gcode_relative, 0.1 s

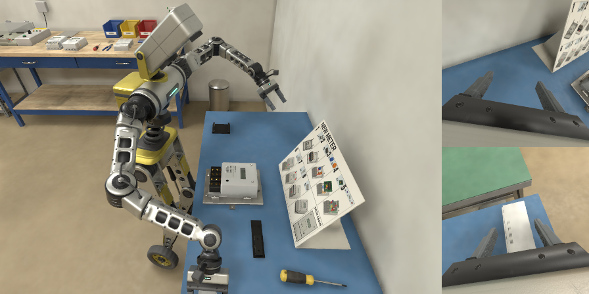R 473 -657 933, 14 -68 -72, -98 -21 0, 78. L 533 304 1062, 69 -32 -65, -42 -91 0, 90. Base. Camera 589 -891 1737, -22 74 -64, 96 29 0

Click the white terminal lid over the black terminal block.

T1 G91 G1 X0.0 Y0.0 Z0.0 A0.0 B0.0 C0.3 S37.5
